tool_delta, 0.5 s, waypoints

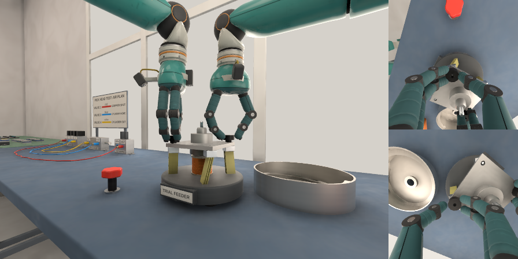R 80 15 394, 0 100 0, -100 0 -6, 24, tips 0 -20 145, 12 20 146, -12 21 146. L -44 17 369, 1 100 0, 11 0 99, 16, tips 0 17 145, 12 -16 146, -12 -16 146. Base. Camera 144, 0 2 100, 100 0 0

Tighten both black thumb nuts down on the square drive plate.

R499501500501500367502t500499500i500501500m500501500 L498499500500500633485t500491497i500507498m500506498
